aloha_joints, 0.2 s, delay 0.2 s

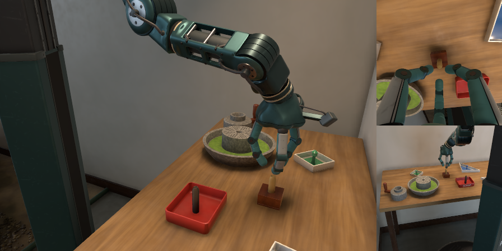R joints 47 22 58 38 -64 107, 433 -284 102, 0 0 -100, -97 -25 0, 30, tips 0 -23 152, 20 11 152, -20 12 153. Torso joints 799. Base. Camera 161 -771 399, 15 92 -37, 99 -17 -1
[0.813, 0.392, 1.009, 0.672, -1.120, 1.863, 0.20, 0.000, -0.023, 0.152, 0.020, 0.011, 0.152, -0.020, 0.012, 0.153, 0.799, 0.000, 0.000, 0.000]

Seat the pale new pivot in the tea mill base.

[0.815, 0.393, 0.993, 0.682, -1.107, 1.848, 0.20, 0.000, -0.023, 0.152, 0.020, 0.012, 0.152, -0.020, 0.011, 0.153, 0.799, 0.000, 0.000, 0.000]
